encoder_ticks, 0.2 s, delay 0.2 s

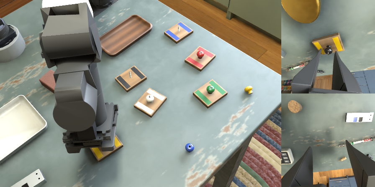R joints 0 30 69 86 88 0, 398 -293 116, -8 3 -100, 0 100 3, 75. L joints 41 39 72 49 89 -4, 419 -14 33, 24 -24 -94, 71 71 0, 30. Camera 708 -130 586, -45 36 -82, 72 69 -9
2051,2388,2832,3027,3050,2048,75,2516,2492,2870,2606,3059,2007,30

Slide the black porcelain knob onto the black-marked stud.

2051,2388,2832,3027,3050,2048,75,2516,2497,2869,2601,3060,2007,7
